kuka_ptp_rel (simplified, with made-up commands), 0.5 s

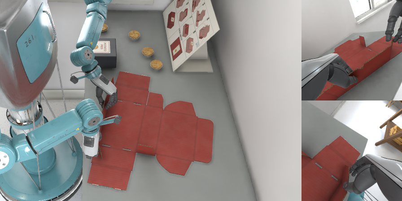R joints 20 27 -40 107 31 -102 134, 367 -151 857, 0 58 -82, -1 -82 -58, 30, tips 15 25 124, 21 69 126, 4 69 125. L joints 43 31 -98 110 -5 -67 107, 344 35 830, 3 -27 -96, -100 0 -3, 0, tips 14 -40 124, 17 -52 125, 3 -52 124. Torso joints 407. Base. Camera 567 -756 1956, -4 61 -79, 97 20 11

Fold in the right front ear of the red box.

R: PTP_REL {A1 6.01, A2 -10.56, A3 -4.60, A4 -8.83, A5 -3.65, A6 -1.37, A7 2.73}
R: SET_index({index_x 0.8, index_y 0.0, index_z -0.6})
L: PTP_REL {A1 -0.04, A2 -0.02, A3 -0.02, A4 -0.05, A5 -0.06, A6 0.03, A7 0.03}
